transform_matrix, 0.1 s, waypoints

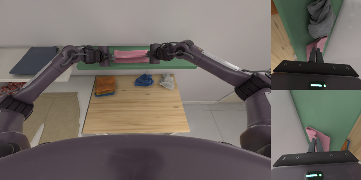R 684 -82 387, 68 38 -62, -68 0 -74, 4. L 661 145 388, 69 -37 -62, 67 0 74, 3. Base. Head 0 58. Camera 127 0 838, 53 0 -85, 0 -100 0
right matrix: 0.277 -0.677 0.682 0.684 -0.925 0.005 0.380 -0.082 -0.261 -0.736 -0.625 0.387; gripper: 0.004
left matrix: 0.273 0.675 0.686 0.661 0.927 0.005 -0.374 0.145 -0.256 0.738 -0.624 0.388; gripper: 0.003
base: 0.000 0.000 0.000
head: -0.001 1.013

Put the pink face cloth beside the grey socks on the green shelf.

right matrix: 0.275 -0.678 0.681 0.683 -0.926 0.005 0.378 -0.083 -0.260 -0.735 -0.627 0.381; gripper: 0.002
left matrix: 0.271 0.676 0.685 0.657 0.929 0.004 -0.371 0.146 -0.253 0.737 -0.627 0.382; gripper: 0.000
head: -0.005 1.013
